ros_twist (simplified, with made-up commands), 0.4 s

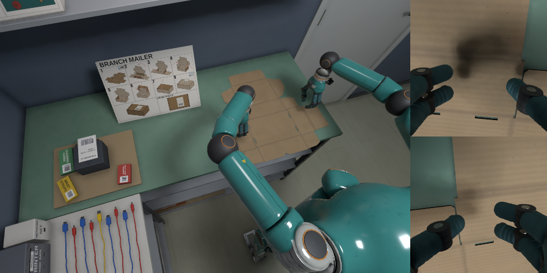R 564 -212 63, -17 9 -98, -99 0 17, 28, tips 0 -22 144, 12 23 146, -12 23 146. L 538 160 40, -8 1 -100, 100 -1 -8, 52, tips 0 36 146, 12 -33 147, -12 -33 147. Base. Camera 93 478 959, 43 -15 -89, -30 -95 1

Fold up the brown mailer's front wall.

right_twist: {linear: {x: -0.013, y: 0.200, z: -0.004}, angular: {x: 0.49, y: -0.07, z: -0.06}}
right_gripper: {position: 0.035}
right_thumb: {thumb_x: 0.000, thumb_y: 0.000, thumb_z: 0.000}
right_index: {index_x: 0.000, index_y: 0.000, index_z: 0.000}
right_middle: {middle_x: 0.000, middle_y: 0.000, middle_z: 0.000}
left_twist: {linear: {x: -0.162, y: -0.194, z: 0.022}, angular: {x: -0.02, y: -0.46, z: 0.02}}
left_gripper: {position: 0.051}
left_thumb: {thumb_x: 0.000, thumb_y: 0.000, thumb_z: 0.000}
left_index: {index_x: 0.000, index_y: 0.000, index_z: 0.000}
left_middle: {middle_x: 0.000, middle_y: 0.000, middle_z: 0.000}
cmd_vel: {linear: {x: 0.000, y: 0.000}, angular: {z: 0.000}}
